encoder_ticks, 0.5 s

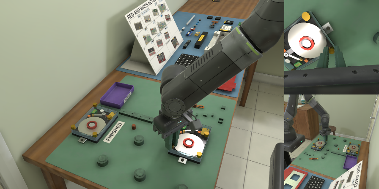R joints -18 35 103 0 42 45, 470 64 42, 0 0 -100, 46 89 0, 13. Torso joints 409. Base. Camera 320 574 616, 35 -73 -59, -91 -42 -2
1846,2447,3219,2051,2526,2562,13,409,0,0,2048

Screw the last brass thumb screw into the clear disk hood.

1846,2446,3221,2051,2523,3347,0,409,0,0,2048
